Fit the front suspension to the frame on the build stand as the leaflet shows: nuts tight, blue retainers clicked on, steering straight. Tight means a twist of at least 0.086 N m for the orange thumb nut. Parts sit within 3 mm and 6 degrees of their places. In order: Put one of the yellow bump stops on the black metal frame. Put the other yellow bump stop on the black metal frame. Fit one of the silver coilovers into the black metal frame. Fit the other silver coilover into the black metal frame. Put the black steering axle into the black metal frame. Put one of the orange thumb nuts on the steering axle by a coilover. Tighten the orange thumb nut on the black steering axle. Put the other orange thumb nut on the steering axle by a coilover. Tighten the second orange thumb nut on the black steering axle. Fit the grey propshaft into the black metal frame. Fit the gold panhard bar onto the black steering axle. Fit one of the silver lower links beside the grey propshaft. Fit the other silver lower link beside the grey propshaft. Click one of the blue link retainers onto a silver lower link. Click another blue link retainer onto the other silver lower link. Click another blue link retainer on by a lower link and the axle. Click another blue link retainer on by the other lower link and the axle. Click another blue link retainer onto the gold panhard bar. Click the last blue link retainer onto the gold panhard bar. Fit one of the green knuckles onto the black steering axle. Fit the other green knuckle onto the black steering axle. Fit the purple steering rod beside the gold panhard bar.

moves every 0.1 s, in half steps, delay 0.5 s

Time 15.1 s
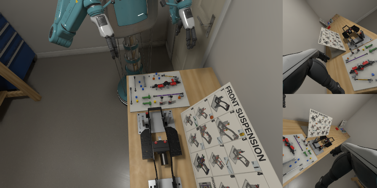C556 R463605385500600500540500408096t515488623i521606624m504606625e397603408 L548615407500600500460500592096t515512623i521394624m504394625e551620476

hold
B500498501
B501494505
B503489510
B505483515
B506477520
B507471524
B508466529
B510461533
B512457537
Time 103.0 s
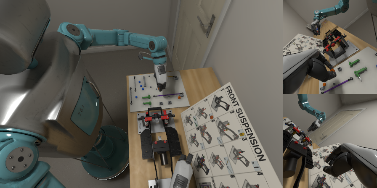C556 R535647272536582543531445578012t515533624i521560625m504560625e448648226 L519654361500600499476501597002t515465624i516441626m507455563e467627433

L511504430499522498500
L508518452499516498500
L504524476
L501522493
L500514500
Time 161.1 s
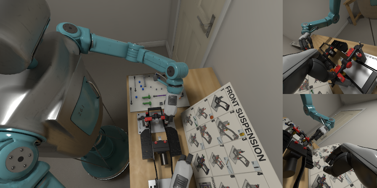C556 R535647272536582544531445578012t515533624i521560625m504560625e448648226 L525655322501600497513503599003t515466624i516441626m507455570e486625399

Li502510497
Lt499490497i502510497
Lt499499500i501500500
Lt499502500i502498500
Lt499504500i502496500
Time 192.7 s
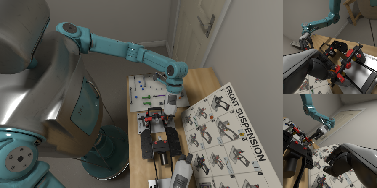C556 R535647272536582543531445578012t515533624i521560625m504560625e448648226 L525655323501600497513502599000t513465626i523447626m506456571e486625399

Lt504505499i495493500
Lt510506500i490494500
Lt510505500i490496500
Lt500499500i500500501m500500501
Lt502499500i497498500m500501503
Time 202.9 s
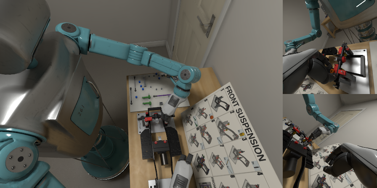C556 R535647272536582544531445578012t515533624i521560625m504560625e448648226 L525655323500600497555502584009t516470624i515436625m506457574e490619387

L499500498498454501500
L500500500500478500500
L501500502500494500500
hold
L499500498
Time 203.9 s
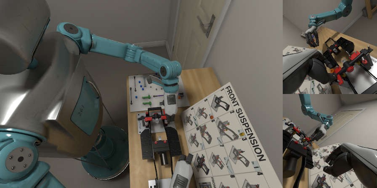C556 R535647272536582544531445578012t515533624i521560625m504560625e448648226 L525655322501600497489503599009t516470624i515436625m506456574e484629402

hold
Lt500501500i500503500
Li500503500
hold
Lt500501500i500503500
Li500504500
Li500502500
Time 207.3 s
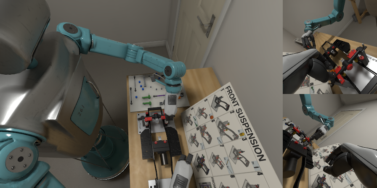C556 R535647272536582544531445578012t515533624i521560625m504560625e448648226 L525655322500600497506503600004t516467624i516443625m506455563e485627400

L500502500500520500500
L500500500499520498500t498496498m500500501
L500500500499520498500
L500500500502520499500
L500500500502516499500
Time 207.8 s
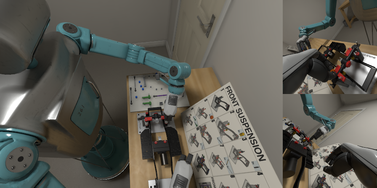C556 R535647272536582544531445578012t515533624i521560625m504560625e448648226 L525655322500600497524503597003t517467625i516442625m506456564e487625397

L500500500500512500500
L502500499500508500500
L502500499500506500500
L500500500500506500500t497495499i501505499
L500500500500506500500t497494498i501507498
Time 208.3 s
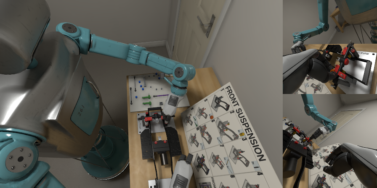C556 R535647272536582544531445578012t515533624i521560625m504560625e448648226 L525655322501600497541502591003t517467624i516442625m506456565e488623393

L500500500500506500500t497493498i501508498m500500499
L500500500500506500500t497492498i501509497m500500498
L500500500500508500500t497491498i501509497
L502500499500510500500t498489497i502510496m500499498
L500500500501514497500
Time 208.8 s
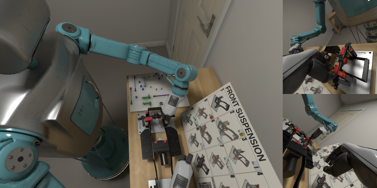C556 R535647272536582544531445578012t515533624i521560625m504560625e448648226 L525655322500600497547503588003t516467624i516443625m506456565e489622391

L500500500501518497500
L500500500500516500500
hold
hold
L500500500
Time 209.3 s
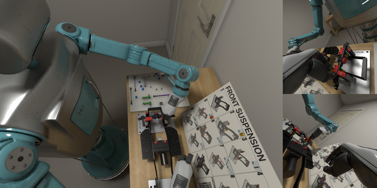C556 R535647272536582544531445578012t515533624i521560625m504560625e448648226 L525655323500600497554503584002t516466624i516444625m506455563e490621389

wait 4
Lt498491497i501508497
Lt499496499i500503499
Lt500501500i500499500
Li500499500
Lt500502500i500499500
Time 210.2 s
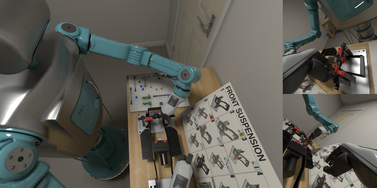C556 R535647272536582544531445578012t515533624i521560625m504560625e448648226 L524655323500600497561502580002t516466624i517444625m506455563e490619387

Lt500502500i500498500
Lt500503500i500497500
hold
Lt500501500i500497500m500500501
Lt499500500i499497500m500502504
Lt499500500i499497500m500503506
Lm500501505
Lm500500503
Lt499501500i499499500m500500502
Lm500500502
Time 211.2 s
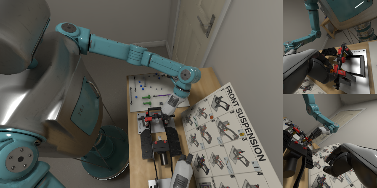C556 R535647272536582544531445578012t515533624i521560625m504560625e448648226 L524655323500600497561502579008t517470624i517440625m506455563e490619387

Lm500500502
L502500499502496499500m500500502
L505502497504490500500m500500502
L505504496505480502500m500500502
L503502496504466503500m500500502
L500500500503454501500m500500502
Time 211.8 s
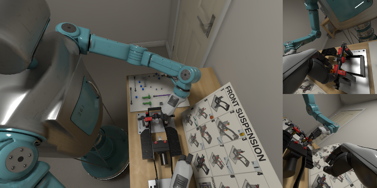C556 R535647272536582544531445578012t515533624i521560625m504560625e448648226 L524655323500600497561502579009t515471624i515436625m507457570e490619387

L501500502500450500500
L500500500499450498500m500499501
L500500500500450500500
L500500500500458500500
L500500500498476501500
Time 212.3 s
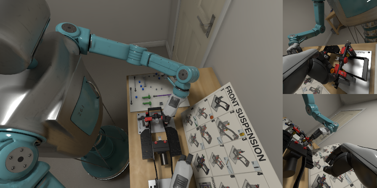C556 R535647272536582544531445578012t515533624i521560625m504560625e448648226 L525655322500600500544500590010t515471624i515435625m507457573e490620389

hold
hold
Lt500499500
Lt500495500i500504500
hold
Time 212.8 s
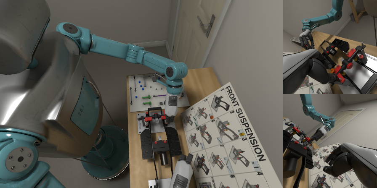C556 R535647272536582544531445578012t515533624i521560625m504560625e448648226 L525655322500600500504500600010t515471624i515435625m507457574e486626398

hold
Lt501496500i501504500
Lt501500500
Li501504500
Lt501495499i500503499
Lt502480494i502515494m500500498
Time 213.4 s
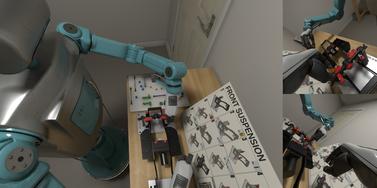C556 R535647272536582544531445578012t515533624i521560625m504560625e448648226 L525655322500600500503500600005t514468624i515439625m507457574e485627399

Lt504468486i505526487m500500497
Lt505466484i506530484
Lt504474489i504523489m500500497
Lt503482493i503516493m500500497
Lt503485495i502513495m500500497
Lm500500497
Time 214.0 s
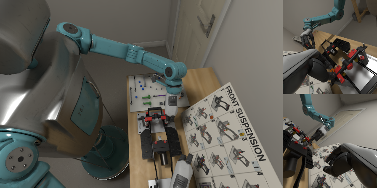C556 R535647272536582544531445578012t515533624i521560625m504560625e448648226 L525655322500600500503500600002t514466624i516442625m507456573e486627398

Lm500500497
Lm500500497
Lm500500497
hold
Lm500499498
hold
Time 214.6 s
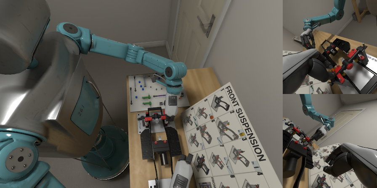C556 R535647272536582544531445578012t515533624i521560625m504560625e448648226 L525655322500600500503500600001t514465624i517442625m507456568e485627399

hold
L500500500500510500500
L500500500500518500500
L499500498500522500500
L499500498500524500500
L498500501500524500500
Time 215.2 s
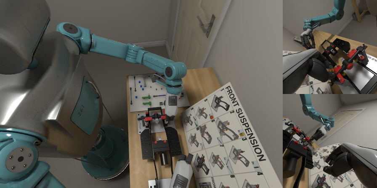C556 R535647272536582544531445578012t515533624i521560625m504560625e448648226 L525655322500600500503500600002t514465624i517442625m507455563e485627399

L500500500500524500500t502480492i502517493m500500499
L499500498500524500500t501484494i501513495
L497500499500524500500
L500500500500524500500t500483494i502515494
L500500500500524500500t500479492i503519492
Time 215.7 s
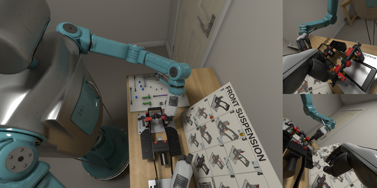C556 R535647272536582543531445578012t515533624i521560625m504560625e448648226 L525655322500600500520500598002t516465624i517442625m507455563e487625396

L497500499502522499500t500476490i504522490
L497500499502522499500t499480492i504519492
L500500500500524500500t499476490i504522490
L498500501500524500500t500473488i503525488
L498500501500524500500t501470486i503529485
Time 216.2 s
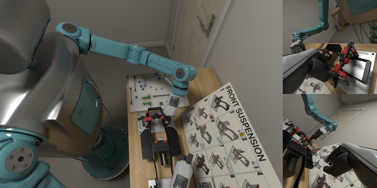C556 R535647272536582543531445578012t515533624i521560625m504560625e448648226 L525655322500600500541501591002t518465624i516442625m507455562e489622391

L498500501500524500500t501467484i504531483
L498500501500524500500
L499500498502524499500
L499500498502524499500e508474479
L498500501500524500500
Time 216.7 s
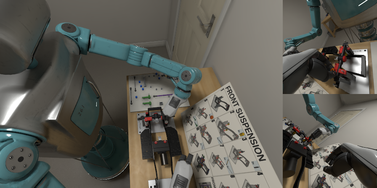C556 R535647272536582544531445578012t515533624i521560625m504560625e448648226 L525655322500600500559500581001t517464624i517442625m507455562e491619386

L498500501500524500500
L498500501500522500500e505476478
L498500501500514500500t497468484
hold
hold
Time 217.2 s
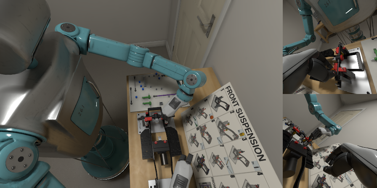C556 R535647272536582544531445578012t515533624i521560625m504560625e448648226 L525655322500600500575500566000t519464624i516442625m507455562e492614380

L500500500
hold
Lt495468484i506532482
hold
Lt496473488i505528486
Lt498488496i502512496
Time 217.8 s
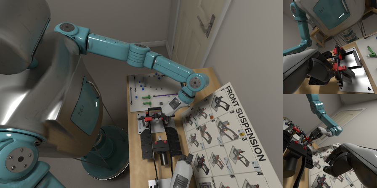C556 R535647272536582544531445578012t515533624i521560625m504560625e448648226 L525655322500600499583500556000t520464624i516442625m507455562e493610376

Lt501500500i499500500
Lt500501500i499499500
Lt500501500i500498500
Lt500502499i500498499
Lt500503499i500497499
hold
Lt499502500i500499500m500500501
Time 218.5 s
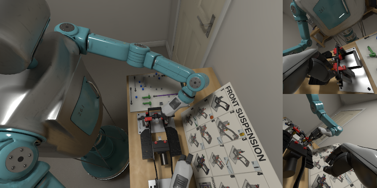C556 R535647272536582544531445578012t515533624i521560625m504560625e448648226 L526655322500600500582500557003t520465624i516440625m507455562e493610376

Lt497502501i500500501m500500502
Lt496502501i500500501m500503505
Lm499500506
Lt497501500m500500505
Lm500500503
Lt498500500m500500502
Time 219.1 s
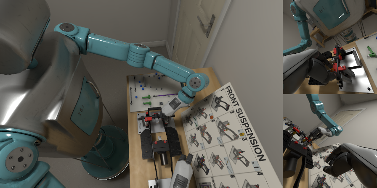C556 R535647272536582544531445578012t515533624i521560625m504560625e448648226 L525655322500600500583500556008t520469623i516437624m507455562e493610376

Lm500500502
Lm500500502
Lm500500502
L500500500500496500500m500500502
L498502501500490500500
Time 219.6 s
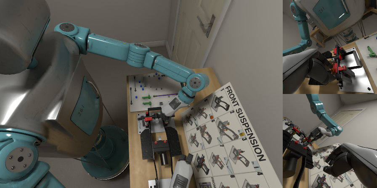C556 R535647272536582544531445578012t515533624i521560625m504560625e448648226 L525655322500600500583500556009t515471624i516436625m507457570e493609376

L498502501503480501500
L498502501503468501500t501500500
L500502500500458500500
L501502502500452500500
L501502502500452500500t502500500
L500502500498452501500
L498500501498452501500
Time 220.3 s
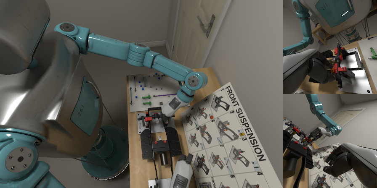C556 R535647272536582544531445578012t515533624i521560625m504560625e448648226 L525655322500600501576499565009t514470624i516437625m507457572e493611378

L498500501500452500500
L500500500500452500500e488512541
L500502500498452501500t499500500i500499500m499500501
L500500500498460501500
L500500500500478500500m500500502
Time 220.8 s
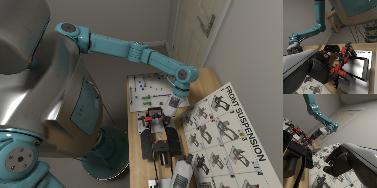C556 R535647272536582544531445578012t515533624i521560625m504560625e448648226 L525655322500600501542499591009t516470624i516437625m507457572e491618391

Lm500500501
hold
hold
Lt501496500i500504500
Lt501495500
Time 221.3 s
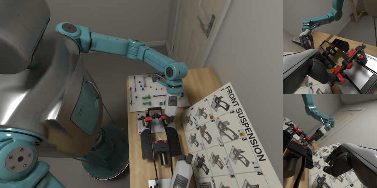C556 R535647272536582544531445578012t515533624i521560625m504560625e448648226 L525656322500600500504500600009t515471624i516436625m506457573e487622401

Li500505500
Lt500495500i500505500
Lt501500500i500505500
Lt501490497i501509497m500500499
Lt503478492i504520492m500500497
Lt503480493i503516493
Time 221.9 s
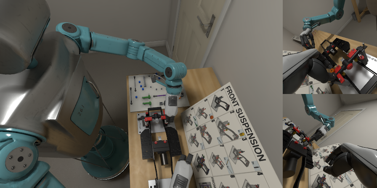C556 R535647272536582544531445578012t515533624i521560625m504560625e448648226 L525656322500600501503499600005t515468624i516439625m506457574e487622401

Li502515494m500500497
Lt502482494m500500497
Lm500500497
Li503516494m500500497
Lt502483494m500500497
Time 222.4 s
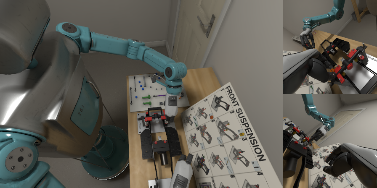C556 R535647272536582544531445578012t515533624i521560625m504560625e448648226 L525656322500600501503499600002t515466624i517442625m506457572e487622401

Lm500500497
Lm500500497
hold
Lm500500497
hold
hold
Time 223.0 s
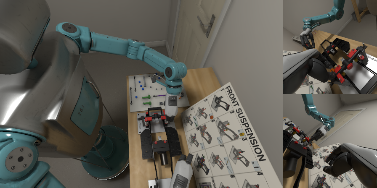C556 R535647272536582544531445578012t515533624i521560625m504560625e448648226 L525656322500600501503499600002t515466624i516442625m506456568e487622401

L500500500500510500500m500499499
L500500500500518500500
L500500500500522500500
L500500500500522500500
L500500500500522500500
L500500500500522500500
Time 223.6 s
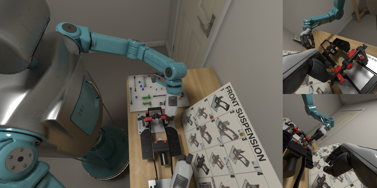C556 R535647272536582544531445578012t515533624i521560625m504560625e448648226 L525656322500600501503499600002t515466624i516442625m506456563e487622401

L502500499500522500500
L502500499500522500500
L500500500500524500500t500482494i502517493
L499500498500522500500t500483494
L501500497500522500500i503516494
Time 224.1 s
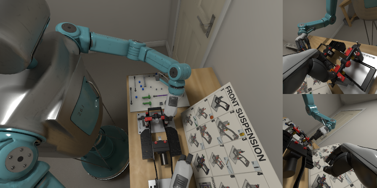C556 R535647272536582544531445578012t515533624i521560625m504560625e448648226 L525656322500600501521499598002t516466624i516442625m506455563e489620398

L502500499500522500500t499480492i503519492
L500500500500522500500t499476491i504522490
L499500498500522500500t499473489i505525488
L499500498500522500500t499471487i506529486
L499500498500522500500t499468485i506531483
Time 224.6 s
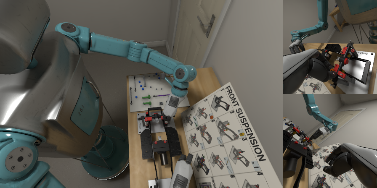C556 R535647272536582543531445578012t515533624i521560625m504560625e448648226 L525656322500600501541499591002t517465624i516442625m506455563e490618393

L501500497500524500500t499467484i507533482
L502500499500522500500
L499500498500514500500t497467484
Lt497469486i506530484
Lt495475489i505525488
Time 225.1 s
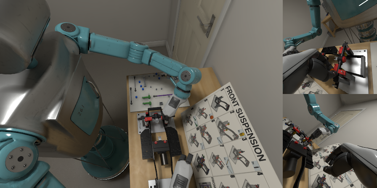C556 R535647272536582543531445578012t515533624i521560625m504560625e448648226 L525656322500600501558500581001t519464624i516442625m506455563e492616387

L500500500t496471486i506528485
Lt496468484i506532482
Lt497467483i507533481
hold
Lt497482494i503518493
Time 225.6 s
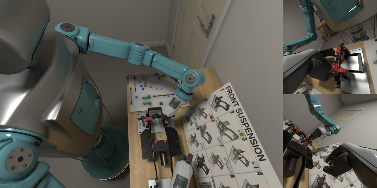C556 R535647272536582543531445578012t515533624i521560625m504560625e448648226 L525656322500600500569500572000t519464624i516443625m506455563e492613382

Lt500501500i500501500
Li500499500
Lt500501500i500499500
Lt500501500i500498500
Lt500502500i500498500
Lt499504499i499496499
Lt499504499i500497499
Lt499504500i500499500
Lt498502500i500499500m500500502
Lt498500501m500503504
hold
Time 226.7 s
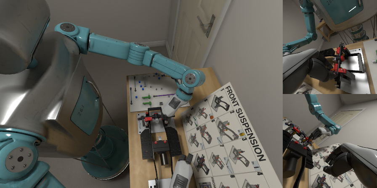C556 R535647272536582544531445578012t515533624i521560625m504560625e448648226 L525655322500600501569500572005t520467624i516439626m506455563e492613382

Lt498500500m500502503
Lt498500500m500500502
hold
Lm500499501
Lt499500500m500499501
hold
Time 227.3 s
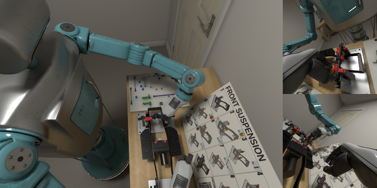C556 R535647272536582544531445578012t515533624i521560625m504560625e448648226 L525655322500600501569500572009t518471625i515436625m506458566e492613382

Lm500499501
L500502500500498500500m500499501
L499502498499492498500
L499502498497484499500
L500502500498470501500
L500502500498462501500
L500502500498472501500e495510531
Lt502499500
hold
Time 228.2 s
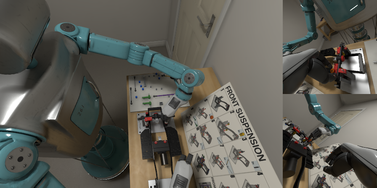C556 R535647272536582544531445578012t515533624i521560625m504560625e448648226 L525655322501600500567499575010t516471624i515436625m507457569e492614383

hold
L498502501
Lt502500500
Lt502500500
Lt500496500i500503500m500500506
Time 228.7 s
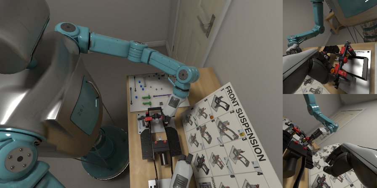C556 R535647272536582544531445578012t515533624i521560625m504560625e448648226 L525655322500600500550500587010t515471624i515436625m507457569e491617390

Lt499496500
Lt499496500
Lt499495500i500503501
Lt499500500i500503501
Li500504500
Li501507500
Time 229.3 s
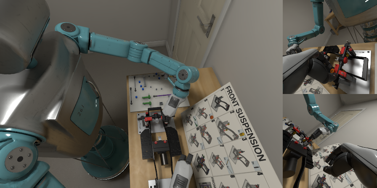C556 R535647272536582544531445578012t515533624i521560625m504560625e448648226 L525655322500600499550500587008t516470624i515437625m507457572e491617391

Li501507500
Lt500492498i501507498m500500499
Lt502478493i504519491m500500497
Lt504466485i506529483
Lt504464483i506532481m500500497
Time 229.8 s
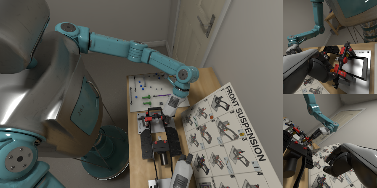C556 R535647272536582544531445578012t515533624i521560625m504560625e448648226 L525655322500600499550500587005t515468625i516441626m507457575e491617391

Lt504464483i504533481m500500497
L500500500500502500500t505465483i506533481m500500497
L502500499500510500500m500500497
L502500499500518500500m500500497
L502500499500522500500
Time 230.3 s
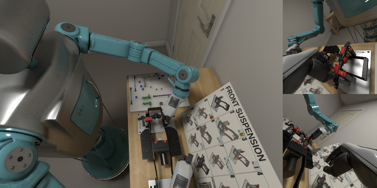C556 R535647272536582544531445578012t515533624i521560625m504560625e448648226 L525656322500600499550500587001t515466624i518444626m507456572e491617391

L500500500500524500500m500500497
L499500498500524500500
L500500500502524499500m500500497
L500500500502524499500
L500500500500524500500
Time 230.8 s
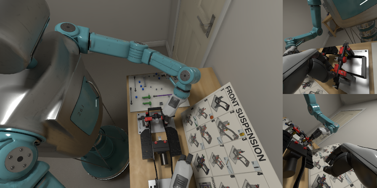C556 R535647272536582544531445578012t515533624i521560625m504560625e448648226 L525656322500600499557500582001t516466624i516444625m507456568e491616389

L500500500500524500500t501465483m500499498
L500500500500524500500
L500500500500524500500
L500500500500522500500t498466483e504476476
L498500501500514500500
